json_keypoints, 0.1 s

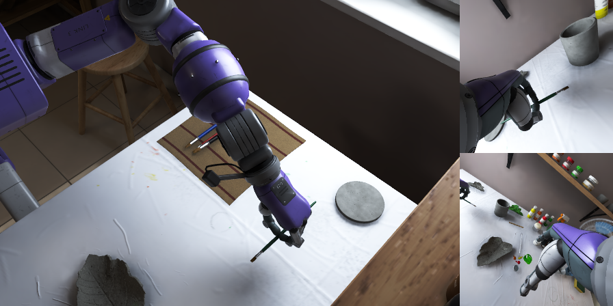R 419 34 1026, 0 0 -100, 100 0 0, 96, tips 15 -12 123, 21 106 124, 4 106 125, -13 107 122. L 627 451 797, 6 2 -100, -99 -15 -6, 0, tips 18 -37 106, 19 -53 108, 6 -45 65, -10 -42 58. Base. Camera 874 122 1552, -48 39 -78, 63 77 0
{"right": {"points": [419.1, 33.7, 1145.9, 360.9, 33.8, 1026.0, 476.9, 33.7, 1025.8], "thumb": [14.9, -12.0, 123.1], "index": [21.1, 105.6, 124.2], "middle": [3.9, 106.3, 125.3], "ring": [-12.6, 106.7, 121.6]}, "left": {"points": [620.3, 449.4, 916.3, 617.3, 449.8, 796.0, 637.1, 452.7, 797.1], "thumb": [17.6, -36.7, 105.5], "index": [19.4, -52.9, 107.7], "middle": [6.3, -44.8, 64.5], "ring": [-9.9, -41.7, 57.6]}, "base": [0.0, 0.0, 0.000]}

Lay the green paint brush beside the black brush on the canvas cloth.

{"right": {"points": [419.0, 33.8, 1145.9, 360.9, 33.9, 1026.0, 476.9, 33.7, 1025.9]}, "left": {"points": [570.7, 465.8, 915.7, 566.9, 465.9, 795.3, 586.7, 468.8, 796.4], "thumb": [17.6, -39.5, 104.3], "index": [19.7, -49.7, 105.8], "middle": [6.3, -44.9, 64.5], "ring": [-9.9, -41.0, 58.0]}}
